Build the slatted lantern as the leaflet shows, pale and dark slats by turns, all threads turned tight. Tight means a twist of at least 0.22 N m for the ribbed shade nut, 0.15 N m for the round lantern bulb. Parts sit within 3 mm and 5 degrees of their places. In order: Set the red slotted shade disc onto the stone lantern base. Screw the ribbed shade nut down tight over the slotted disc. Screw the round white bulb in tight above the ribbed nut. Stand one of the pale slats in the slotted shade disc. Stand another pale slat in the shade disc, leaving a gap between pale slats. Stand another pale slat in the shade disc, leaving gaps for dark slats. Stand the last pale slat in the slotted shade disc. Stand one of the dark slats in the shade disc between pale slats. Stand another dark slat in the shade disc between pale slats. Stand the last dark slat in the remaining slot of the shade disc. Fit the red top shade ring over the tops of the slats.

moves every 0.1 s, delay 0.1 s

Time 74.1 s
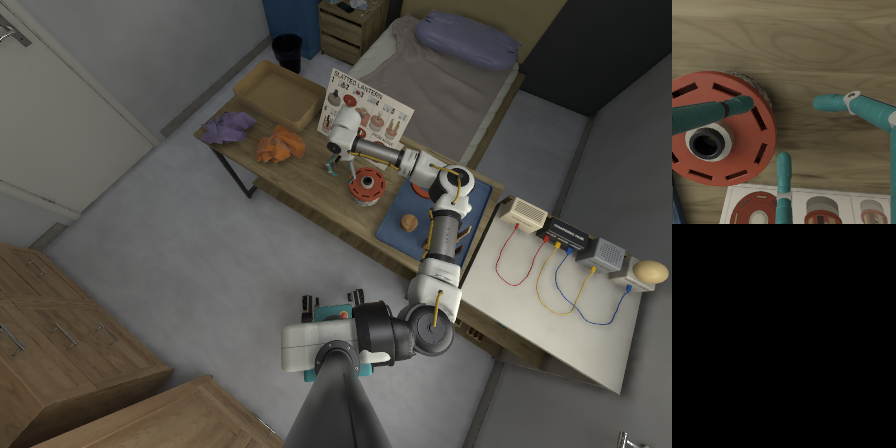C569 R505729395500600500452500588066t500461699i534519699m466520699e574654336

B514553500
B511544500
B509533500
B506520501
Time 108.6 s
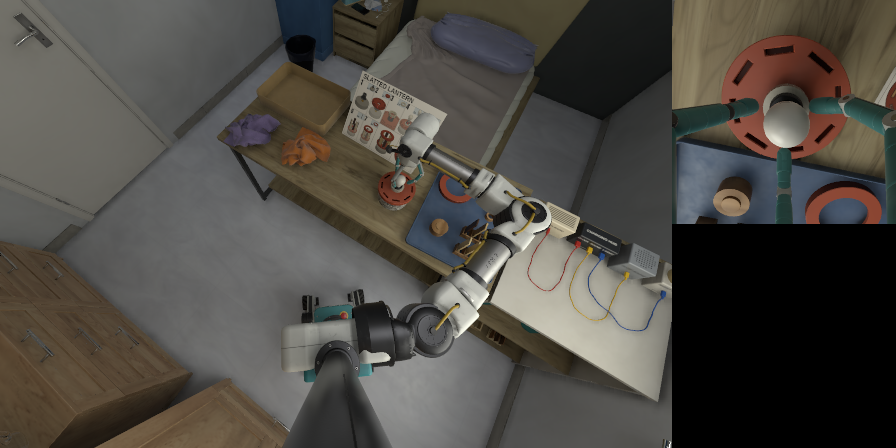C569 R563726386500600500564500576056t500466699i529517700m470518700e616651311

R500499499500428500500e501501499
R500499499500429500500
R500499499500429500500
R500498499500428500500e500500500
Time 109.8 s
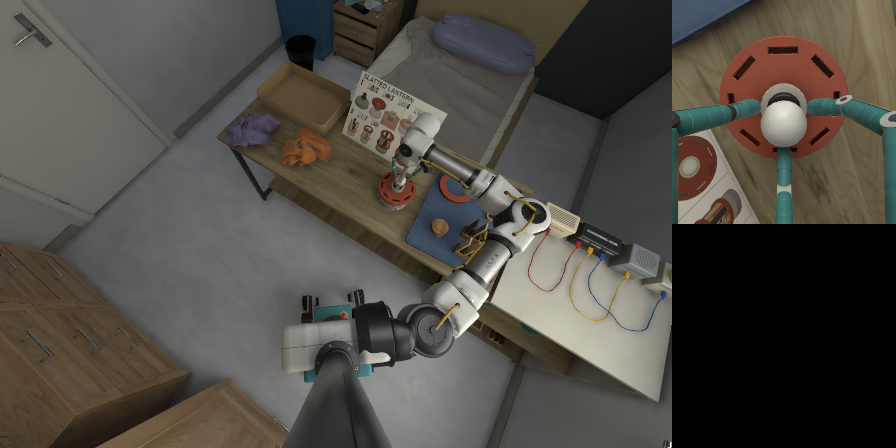C569 R563725386500600500404500471041t500472699i522513698m477513698e616652311

R499499499500428500500t500496501i505503501m496503501
R498499499500428500500t500494501i507503501m495504501
R498499499500432500500t500498501m497503501e500501500
R498498500500451500500i501500500m499500500
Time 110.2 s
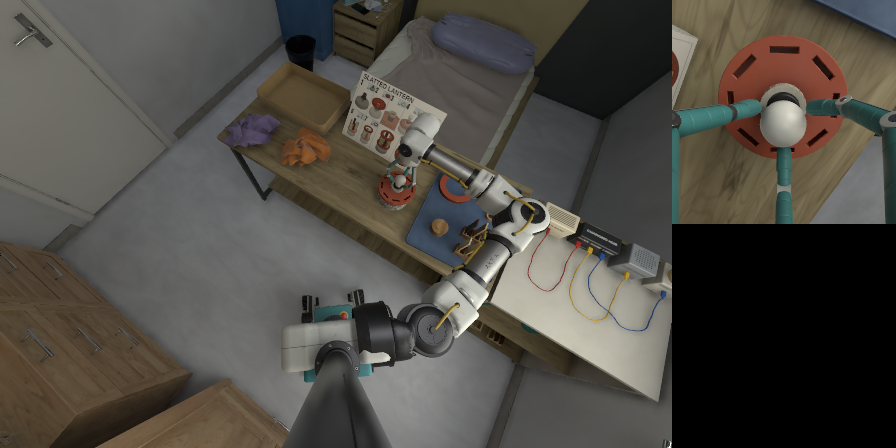C569 R563726386500600500456500410051t500468699i528516699m472516699e616652311

hold
hold
R499499498500498500500t500503500i498499500m502499500
Rt500505500i493496500m507496500
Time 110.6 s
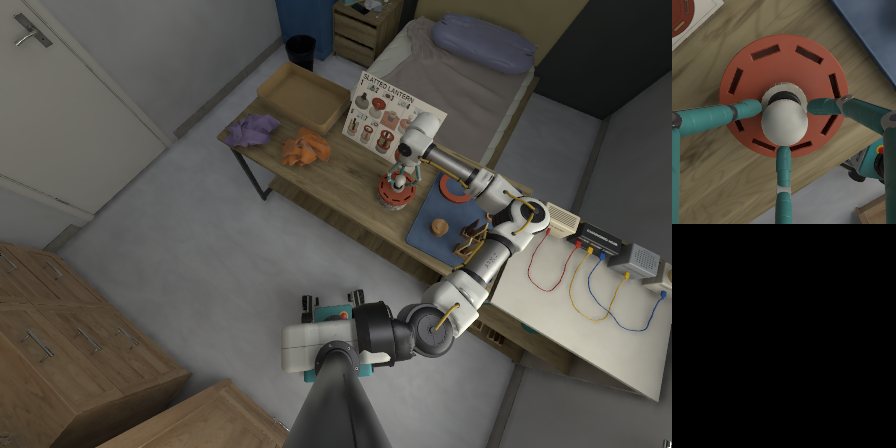C569 R563725387500600500477500403050t500469700i527516699m473515699e616652311

Rt500505500i491495500m509495500
Rt500505500i496498500m504498500
Rt500505499i495497499m505498499
Rt500515496i482490494m518490494
R499499499t500525491i469482487m530482487
Ri469482487m530482487
R499499499500503500500t500518494i476486491m524486491
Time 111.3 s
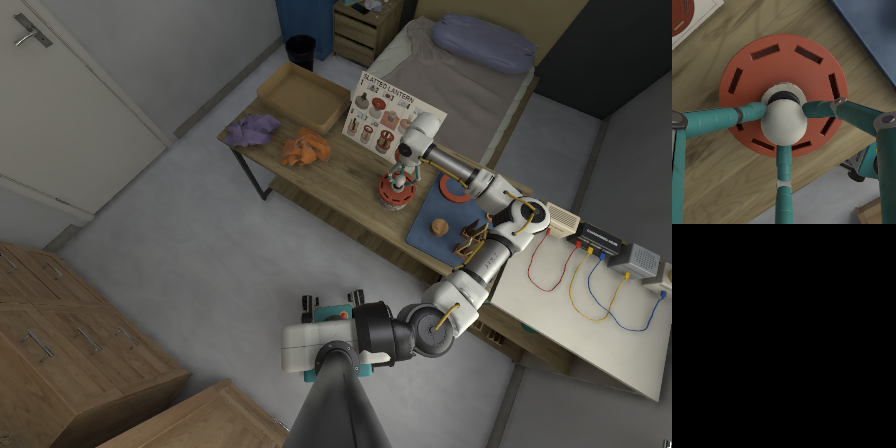C569 R563725387500600500477500403037t500475699i522513699m479512699e616652311

R499499499500521500500
R499499499500541500500t500519494i474485490m525485490
R500499498500558500500t500522493i470484488m528483488e501500499
R500499498501564499500t500525492i467482486m531481486
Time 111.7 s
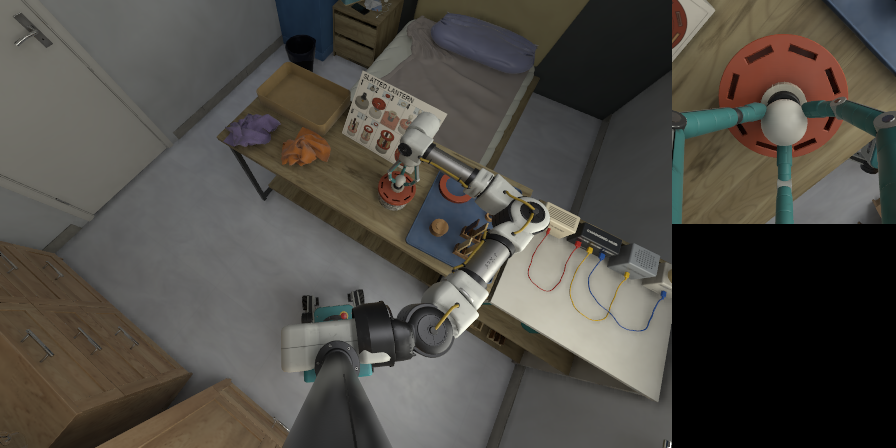C569 R563725387500600499452499412037t500475698i522512699m479512699e616652311

R500499498501566499500t500526491i465482485m533480485
R499499498500566499500
R499499498500566500500i466482486e500499500
R499499498500566500500
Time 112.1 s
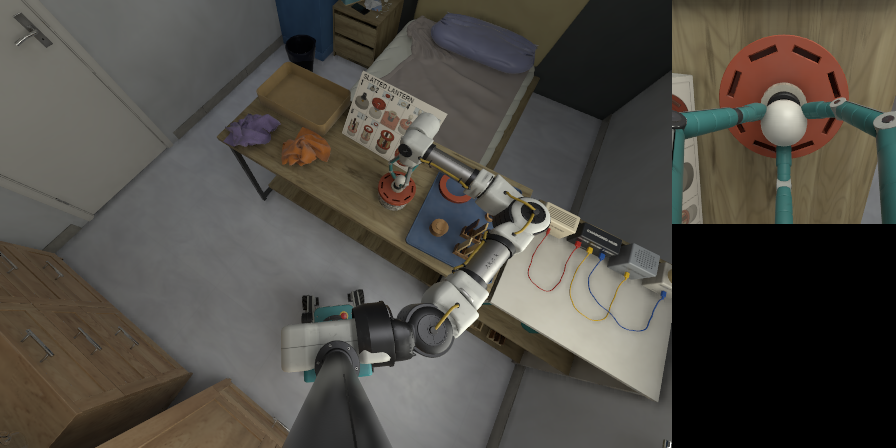C569 R563725387500600500409500459036t500475698i521512699m479512699e616652311

R499499497500566500500
R499499497500566499500
R499499497500566499500e500500500
R498499497500563499500
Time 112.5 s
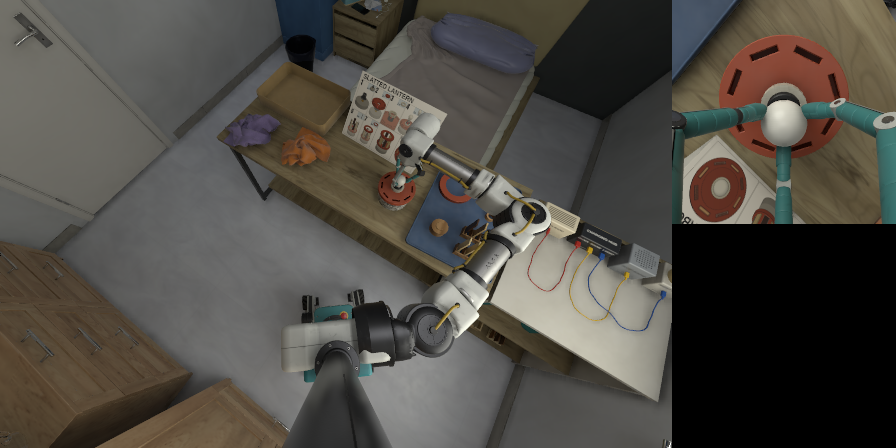C569 R563726386500600500409500542036t500476698i521513699m479512699e616652311

R498499498500545500500
R499499498499525500500
hold
hold
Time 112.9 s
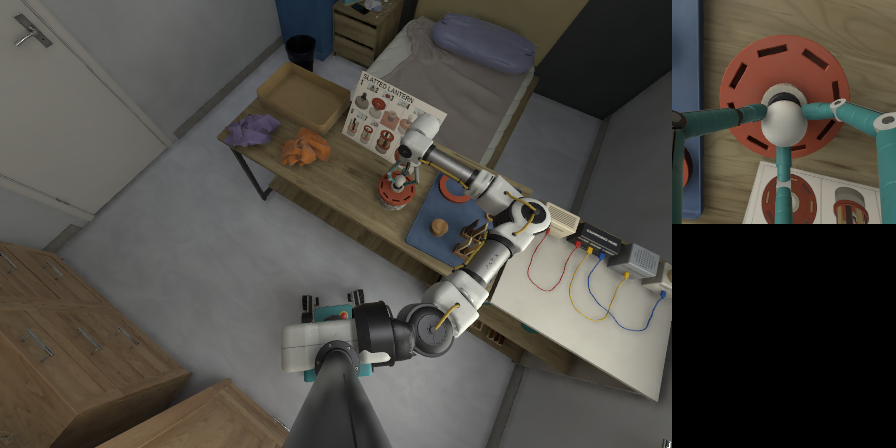C569 R563726386500600500439500579036t500476698i521513699m478512699e616652311

R498499498500500500500t500524492i467480485
hold
hold
R498499497500504500500
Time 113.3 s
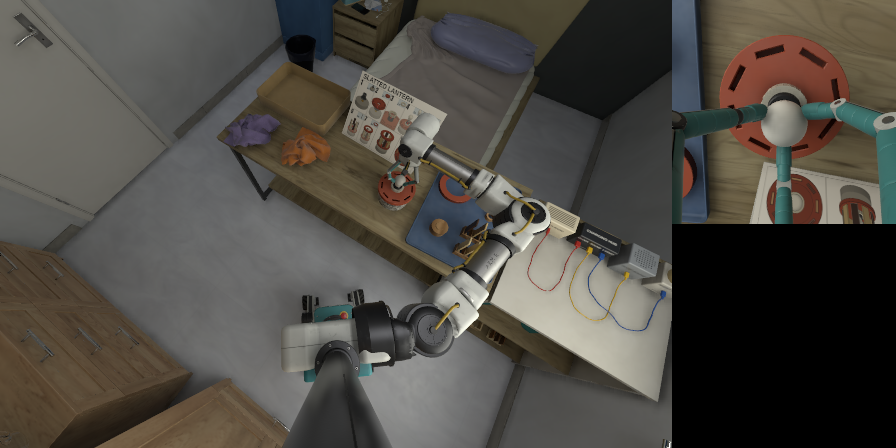C569 R563726386500600500441500580036t500476698i521513699m479512699e616652311

R498499496500509499500
R498499496500513499500
R498499496500514500500t500524493m535481485
R498499497499515500500
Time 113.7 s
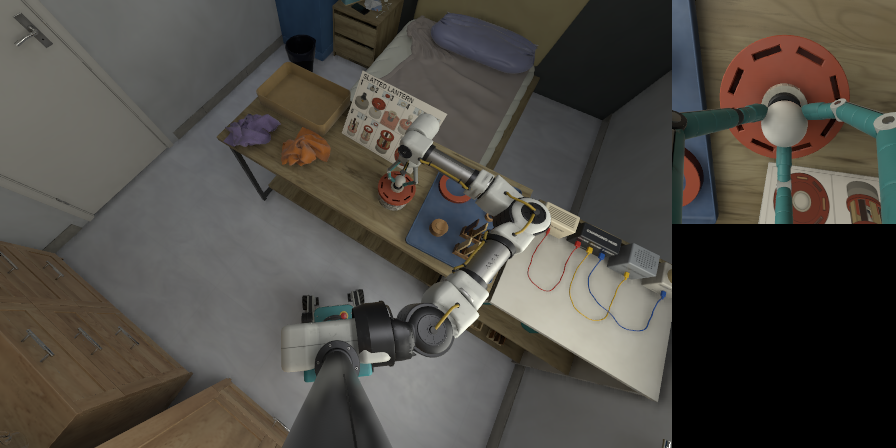C569 R563726386500600501447500585036t500477698i521513699m478513699e616652310

R498500497499515500500
R497500497499516500500
R497500497500516500500e500498500
R498500497500516500500
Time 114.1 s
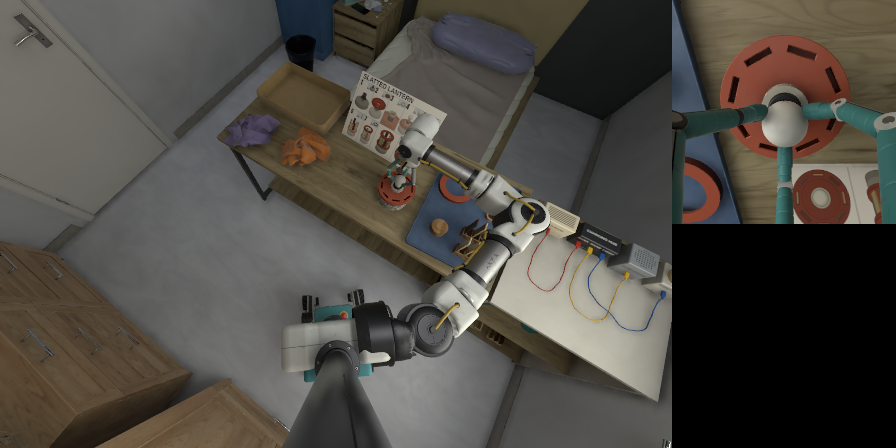C569 R563726386500600500465500594036t500477698i521513699m479514699e616652311

R498500497500515500500
R497500497499515500500t500522493i465481485m534478484
R497500497499516500500
R497500497500516500500i464483485m534477484
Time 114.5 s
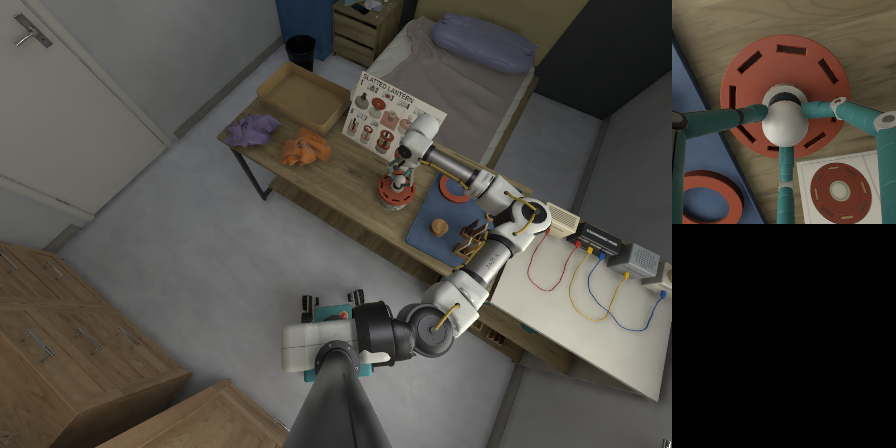C569 R563726386500600500483500598036t500477698i522512699m480515699e616651311

R497500497500516500500
R497500497500512500500m533476485
R498500497500509500500
R497500497499507500500i463485485
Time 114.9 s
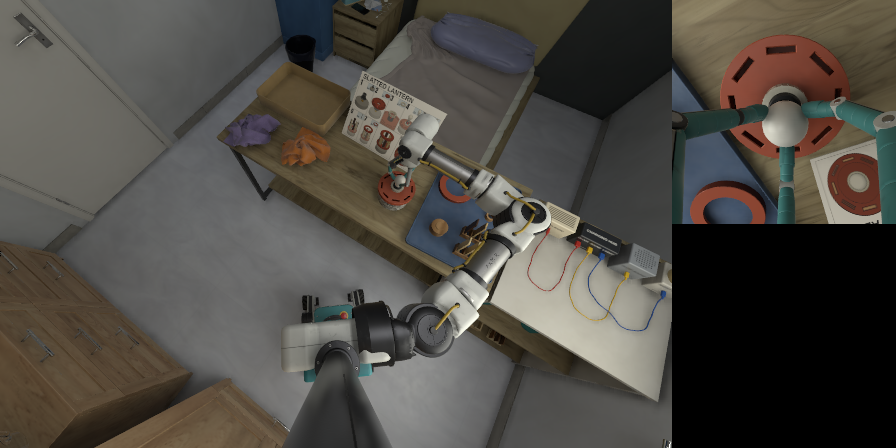C569 R563726386500600500499500600036t500477698i522512699m480515699e616652311

R498500497500506500500m532474484
R497500497499506500500
R498500497500505500500t500521494i462486485
R499498499500500500500
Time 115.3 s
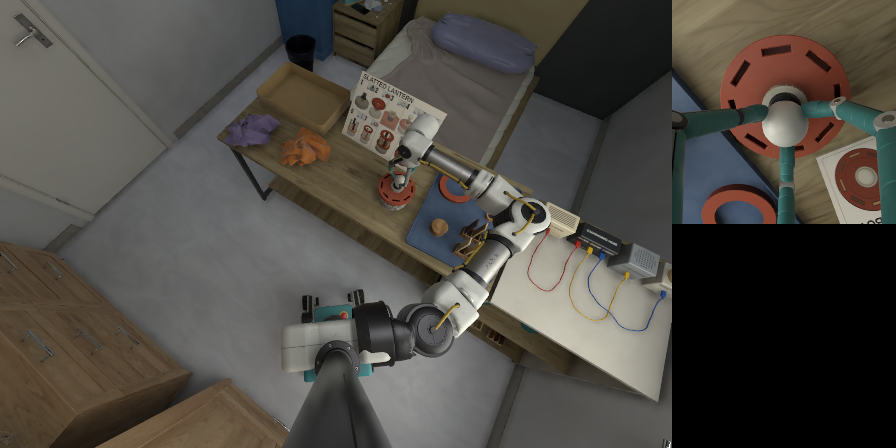C569 R563726386501600500506500600036t500478698i522512699m480515699e616652311

hold
Ri461487485m532473484
hold
hold
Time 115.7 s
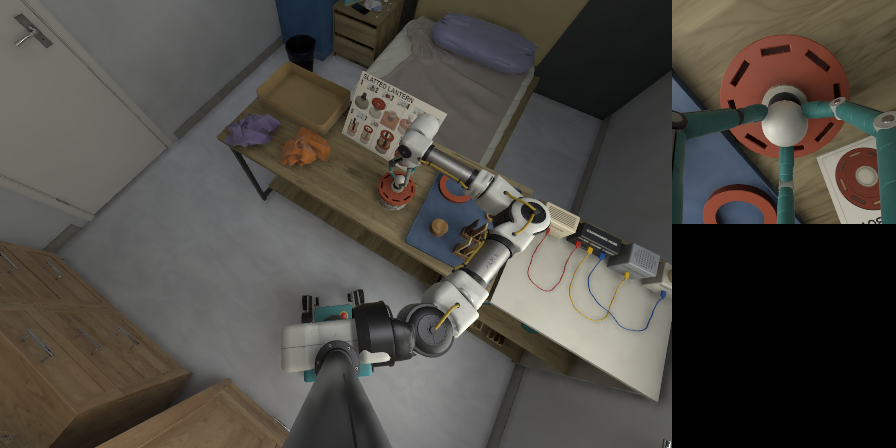C569 R563726386500600500505500600036t500477698i522512699m480514699e616652311

Rt500517496i470488489m527479488
R499499498t500507499i488496497m511491497
Rt500499500i501500500m499500500
Ri501501500m499500500
Rt500498500i501501500m499500500
Rt500498500i501501500m499500500
Rt500495500i504502500m496502500
Rt500493501i505503500m493502500
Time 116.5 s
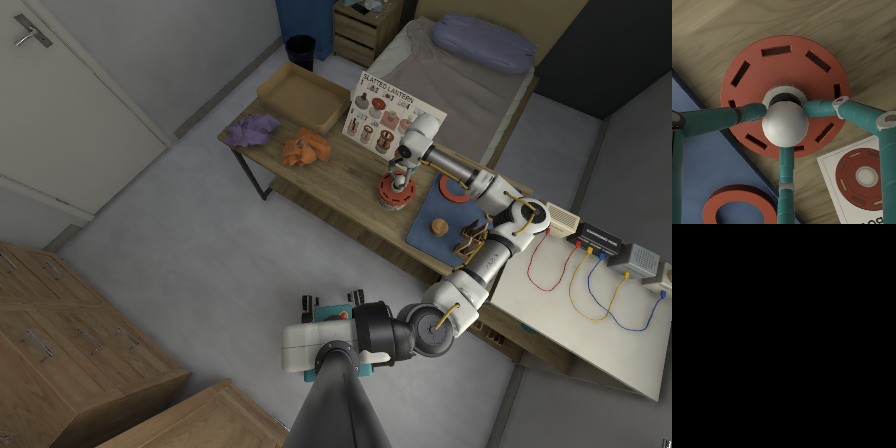C569 R563726386500600500505500600043t500474698i525514699m477517700e616652311

Rt500494501m494501500
R499498499t500496501
Ri501501500m499499500
hold
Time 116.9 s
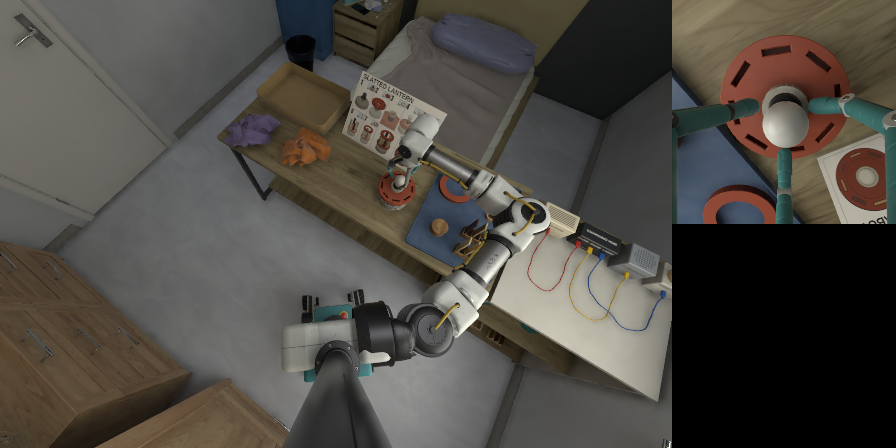C569 R563726386500600500505500600056t500466700i530517699m470518700e616652311

hold
R499492499
R499484499t500503500i498499500m503499500
R499468499501499500500t500508500i493496500m507496500
R500455497502498500500t500512500i490494500m511494500
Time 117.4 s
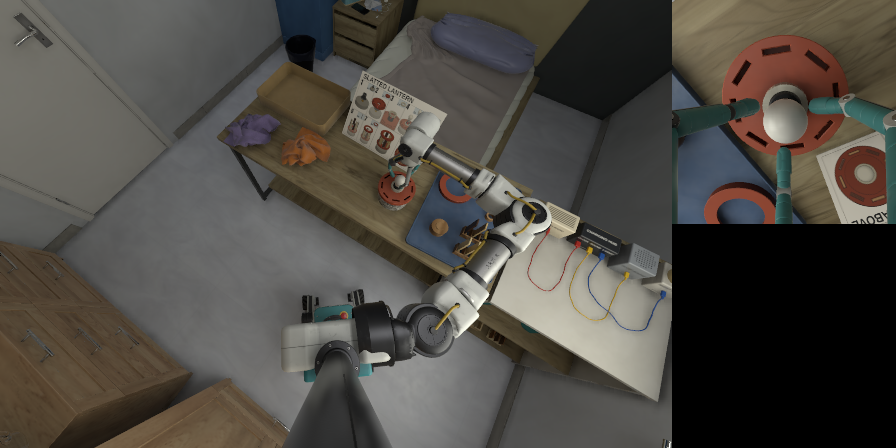C569 R563722386500600500505499600049t500470700i527516699m473516700e616651311

R510453490506495499500t500512500i490494500m510494500
R521460481510490497500t500503499i496498499m504497499
R531476474514486495500t500512496i485492495m515491495
R534489470515484494500t500502500i497499500m502499500
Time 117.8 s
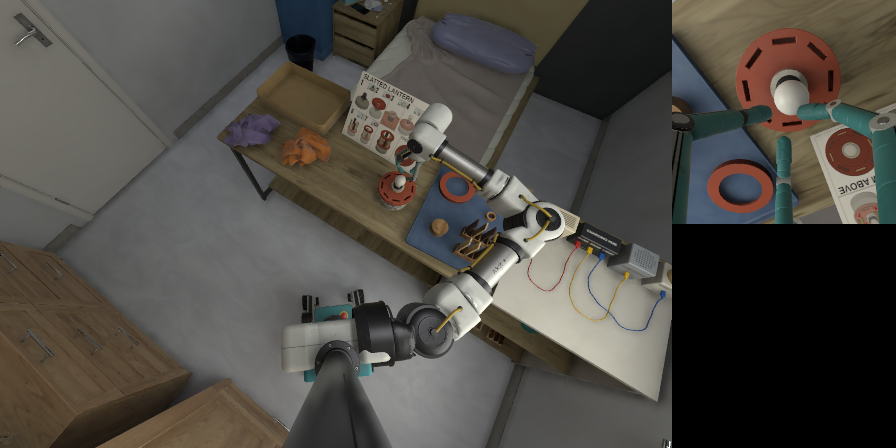C569 R568709383502600508498492600028t500480699i518510698m482510699e620648306

R535499469515483492500t500507499i492495498m509495498
R535504467514482491500t500495502i505503503m495503502
R537505465510481489500i504502502
R540505461506480488500m494503502
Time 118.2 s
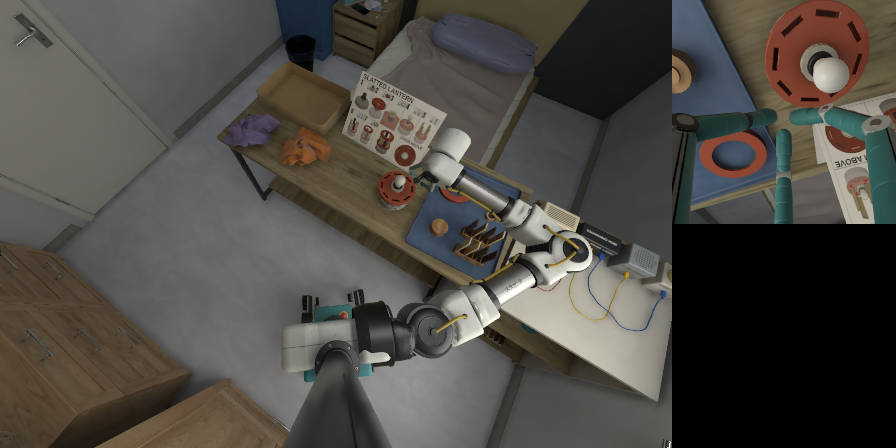C569 R581709374508596528474475593021t500482699i514508699m486508699e634651284

R543505458501480488500
R545505456498479488500
R545505453496479489500
R544504451494479489500
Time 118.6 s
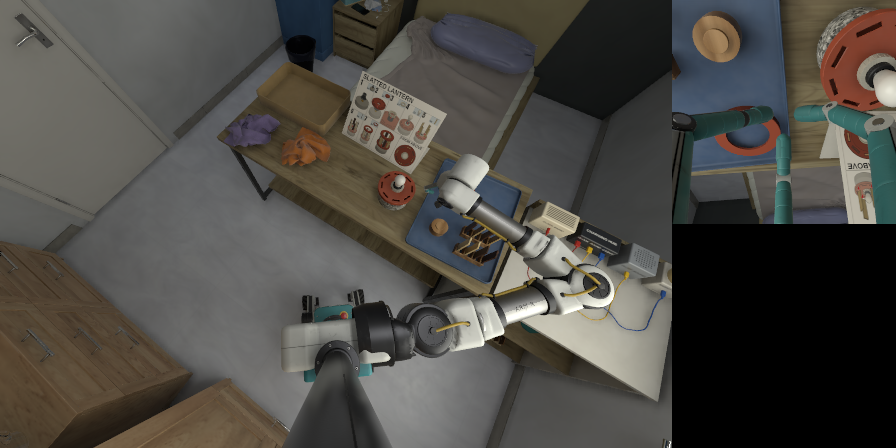C569 R595711362513594531452479585024t500481699i515509699m484509699e639653269

R542505451491480491500e507506443
R539504452488480494500e504506450
R536504455485481498500e501507459
R533503456483482502500
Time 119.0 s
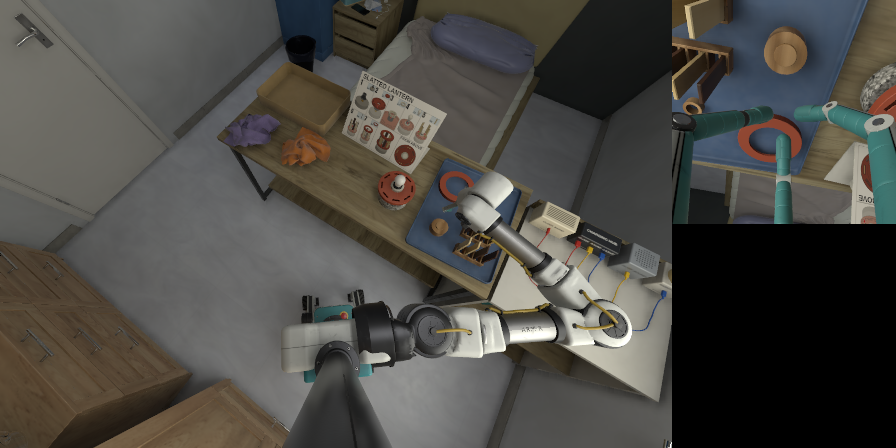C569 R610713344515596523430493571024t500481699i515509699m484509699e641655246

R530505457483483505500
R528507457484483507500
R525514459486485507500
R521520461488487507500e497504475
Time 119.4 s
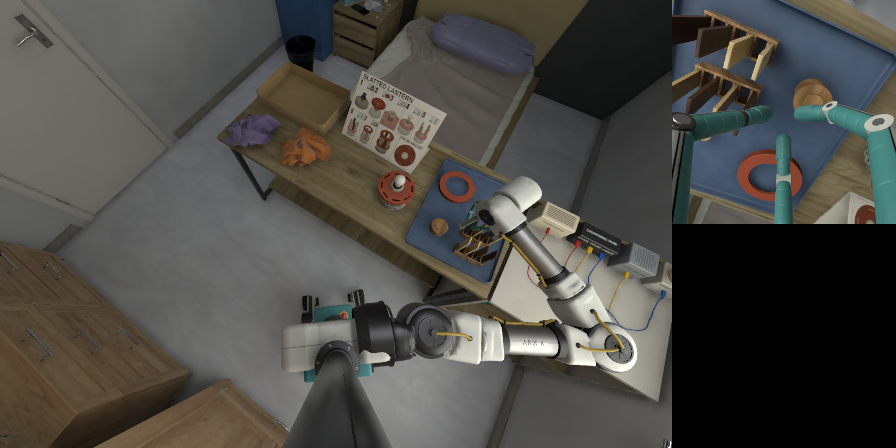C569 R620716329505600507418500557024t500481699i515509699m484509699e641656236

R514523472492492505500
R507520484495496503500
R502513493
hold
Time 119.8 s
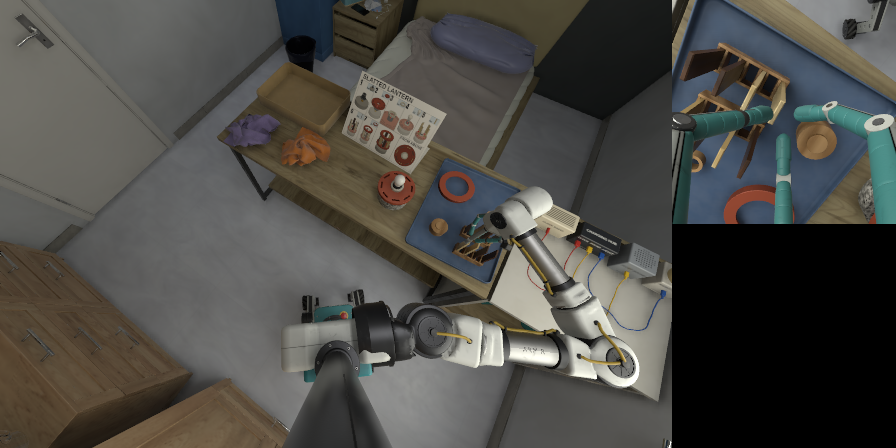C569 R623723322500600500414500551024t500481699i515509699m484509699e640657232

hold
R499499499
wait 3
R500503501
R502508502t500504499i494496498m506497498
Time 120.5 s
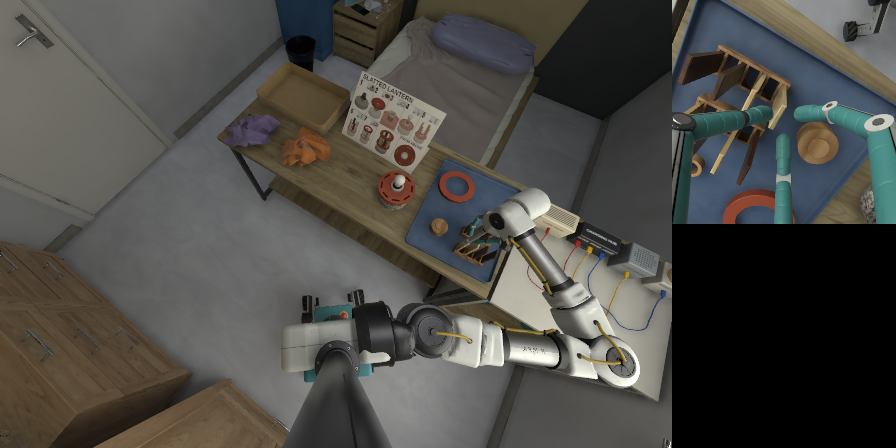C569 R623724322500600500414500551024t500481699i515509699m484509699e640657232

R502515502t500501500i499499500m502499500
R502519502t500505499i494496498m506497498
R500519500t500511496i486492495m514492495
R500515500t500501500i498499500m501499500
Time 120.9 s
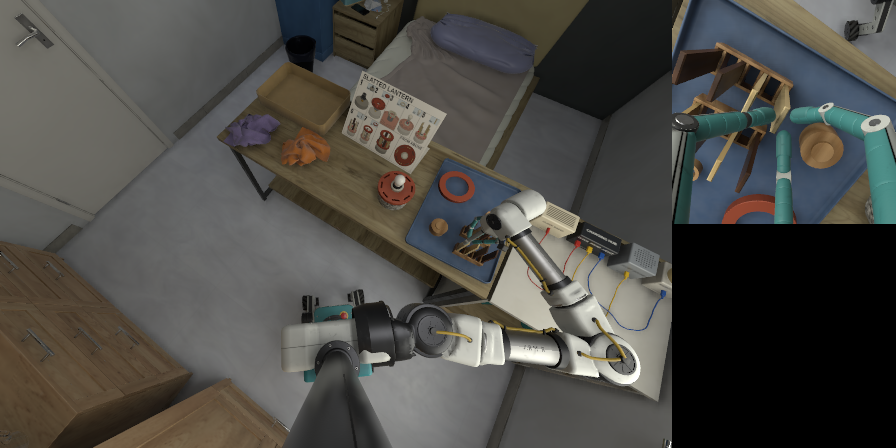C569 R624730323500600499414501551006t500488697i507504697m493504696e640656233

R499509499t500496502i507504503m493504503
Rt500495503i510505504m490505504
Ri506503502m495503502
Rt500502500i498498500m502499500
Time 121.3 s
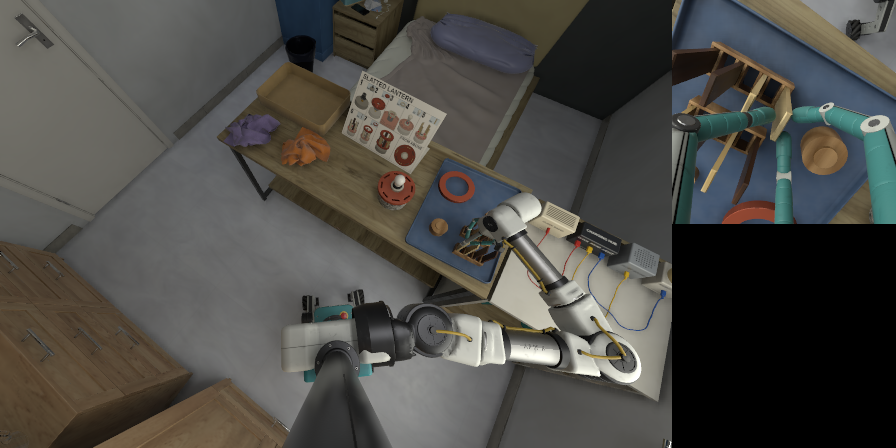C569 R624733323500600500414500551021t500483700i515508700m485509700e640656232

Rt500507499i494497499m505497499
Ri494497499m505497499
Rt500501500i499500500m501500500
Rt500508497i489493496m511494496
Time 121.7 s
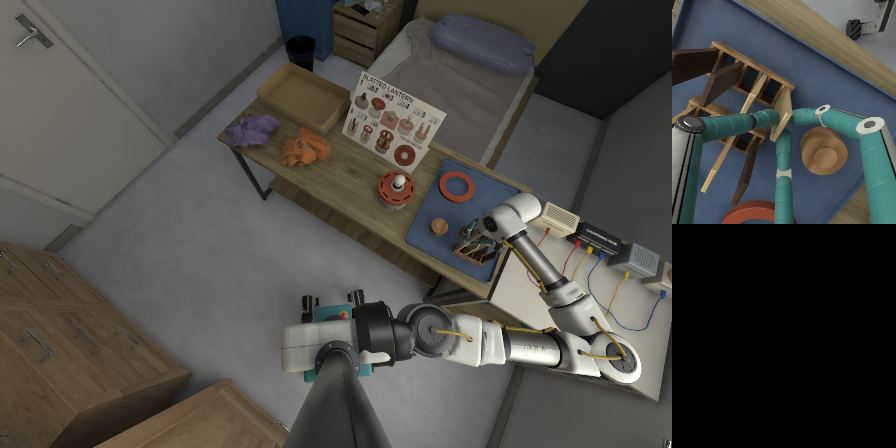C569 R624733323500600500414500551011t500488700i509506699m490506699e640656232

Rt500519492i476486488m524486488
Rt500529486i466480480m533480480
Rt500526488i473481484m526482485
Ri472481484m527482485
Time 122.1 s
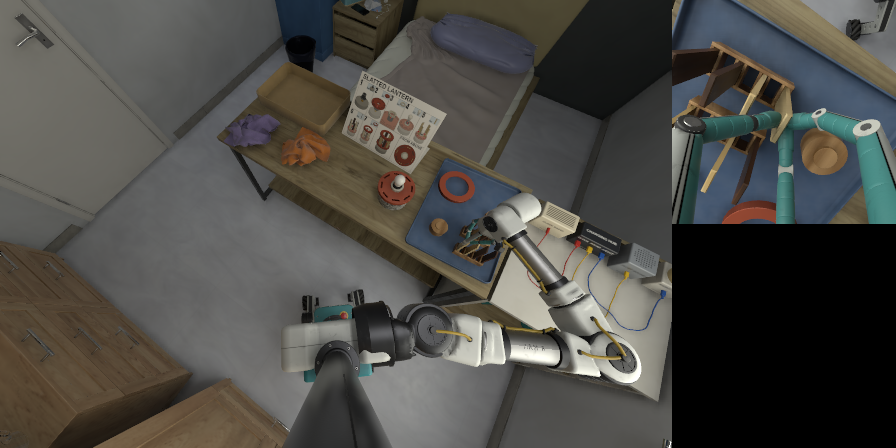C569 R624733323500600500414500551001t500492698i504505697m496505697e640656232

Rt500526489i469480482m529480483
Rt500527488i469480481m530480482
hold
Ri470480482m529480483
R499495499t500526489
R499489499
R499477499m529481483e500504499
R499462499
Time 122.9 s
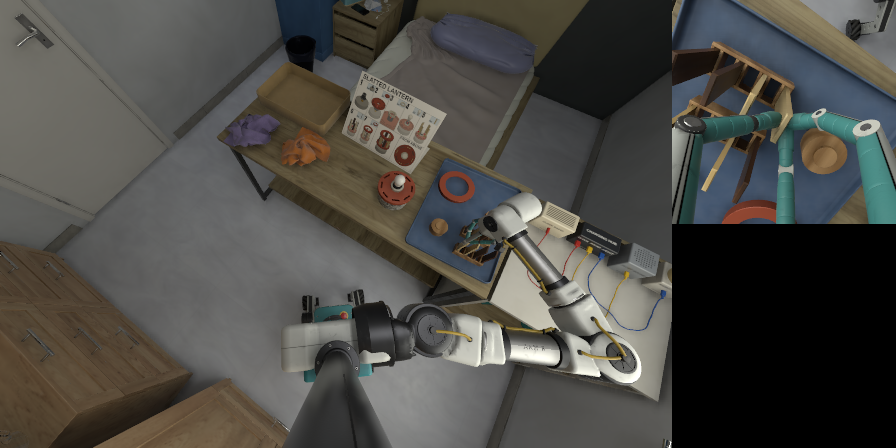C569 R624731323500600500414500551000t500492698i504505697m496505697e640656232

R496449505502500498500
R490443514506501495500m528481484
R482447528510503492500
R475455539514505490500i471481483
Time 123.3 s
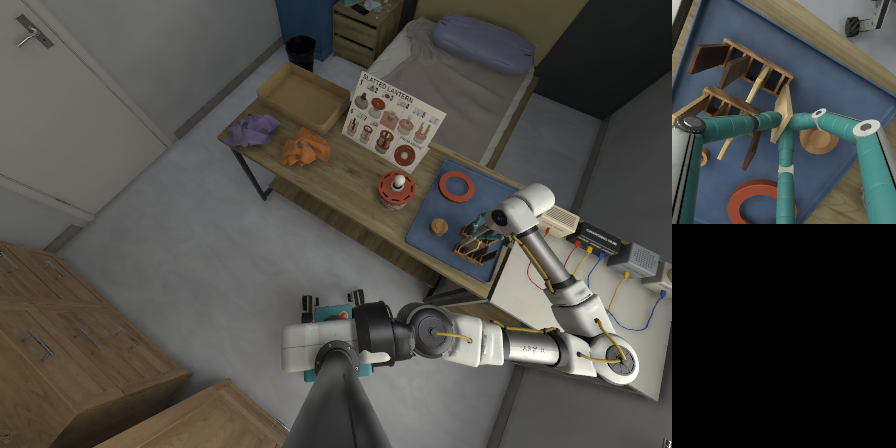C569 R623715326503600504414501551000t500492698i504505697m496505697e640656235

R469465548516506490500t500525489
R465474551519506491500
R461479552519506493500
R459482551519506496500i470480482
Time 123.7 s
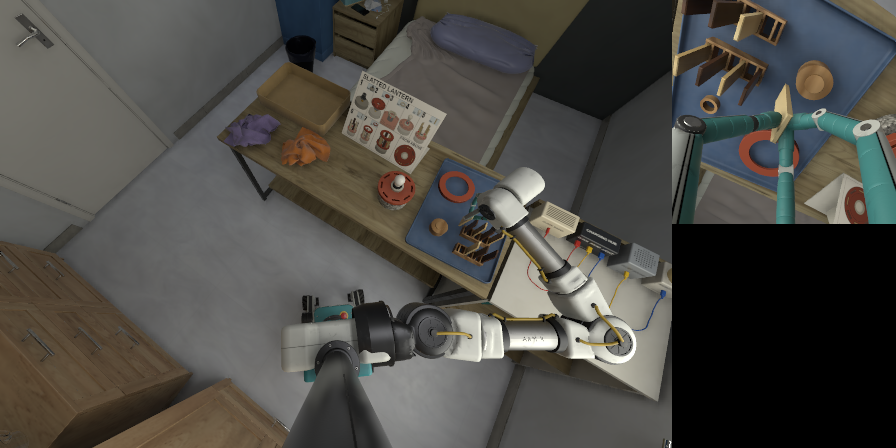C569 R614704343515597521418500557001t500492698i504505697m496505697e641654248

R457482551515506500500t500526489m529481483
R455483550511505504500
R454482550507505506500
R453482548505505507500
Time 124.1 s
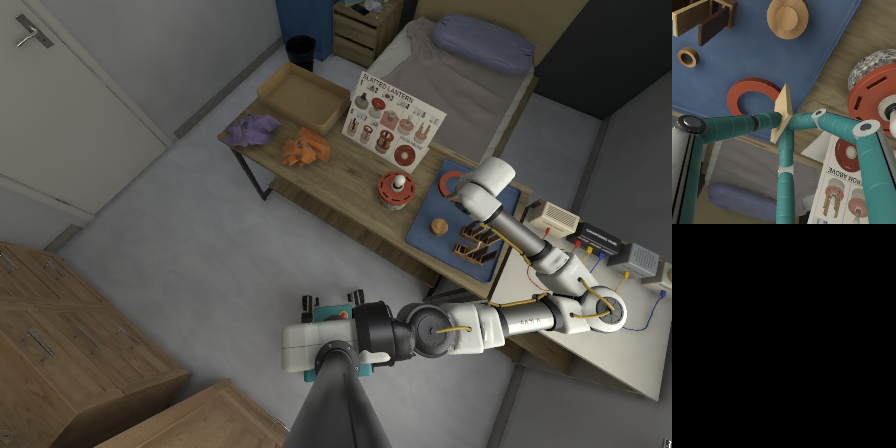C569 R601698361517592535422491562000t500492698i504505697m496505697e639652265

R451481547504505508500
R450481545503505508500m528481484
R448481544501506508500
R447483543496506509500i471481483
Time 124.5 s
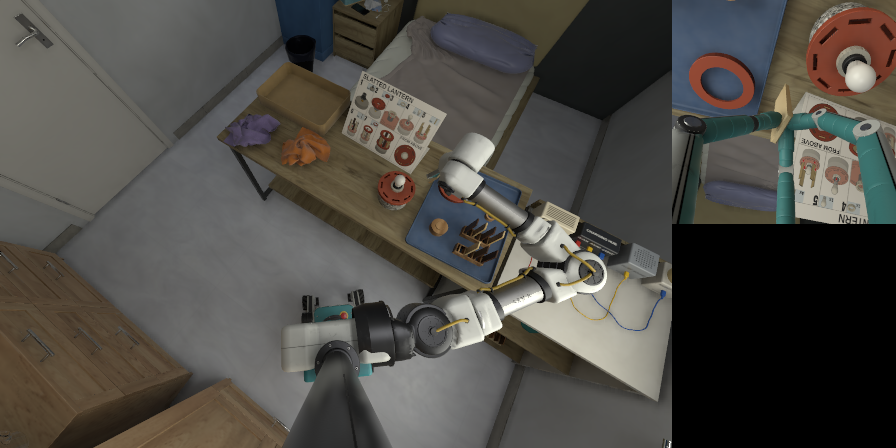C569 R584693377511592538427482566000t500492698i504505697m496505697e633650285

R447487543490506509500t500525489
R447492542485506509500
R449502540482507508500e451475562
R452514536480507506500t500526489e446477558
